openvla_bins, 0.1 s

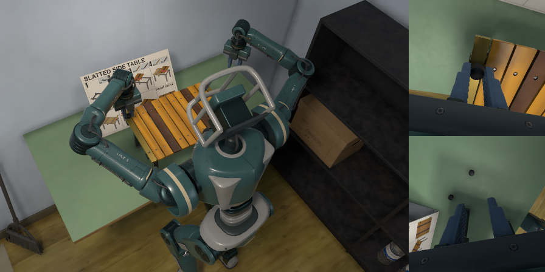R 135 -317 1653, -7 58 81, 90 40 -20, 32. L -310 -88 1483, -8 58 81, 85 -38 35, 19. Base. Camera 1416, 7 -58 -81

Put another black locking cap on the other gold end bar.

128 128 128 128 128 128 75 128 128 129 128 128 128 0 128 128 128
